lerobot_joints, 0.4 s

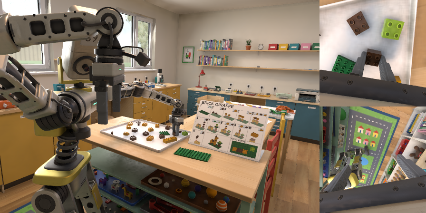R joints 18 134 4 107 139 -99 15, 279 -373 383, 0 0 -100, 0 -100 0, 110. L joints 93 60 -120 53 -71 69 22, 478 543 22, 0 0 -100, 55 -84 0, 31. Torso joints 453. Base. Camera 423 -883 514, -4 98 -21, 100 5 4
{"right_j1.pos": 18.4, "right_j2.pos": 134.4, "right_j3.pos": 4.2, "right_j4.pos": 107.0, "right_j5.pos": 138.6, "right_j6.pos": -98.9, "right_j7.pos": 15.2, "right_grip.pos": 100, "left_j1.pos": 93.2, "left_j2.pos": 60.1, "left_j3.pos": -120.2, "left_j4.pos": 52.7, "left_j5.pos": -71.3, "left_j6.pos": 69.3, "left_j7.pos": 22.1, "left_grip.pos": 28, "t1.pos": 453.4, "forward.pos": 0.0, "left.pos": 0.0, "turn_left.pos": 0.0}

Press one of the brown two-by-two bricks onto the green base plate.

{"right_j1.pos": 18.5, "right_j2.pos": 134.3, "right_j3.pos": 4.2, "right_j4.pos": 107.0, "right_j5.pos": 138.6, "right_j6.pos": -98.9, "right_j7.pos": 15.2, "right_grip.pos": 100, "left_j1.pos": 97.0, "left_j2.pos": 61.5, "left_j3.pos": -120.1, "left_j4.pos": 55.5, "left_j5.pos": -73.2, "left_j6.pos": 72.3, "left_j7.pos": 23.3, "left_grip.pos": 0, "t1.pos": 453.4, "forward.pos": 0.0, "left.pos": 0.0, "turn_left.pos": 0.0}
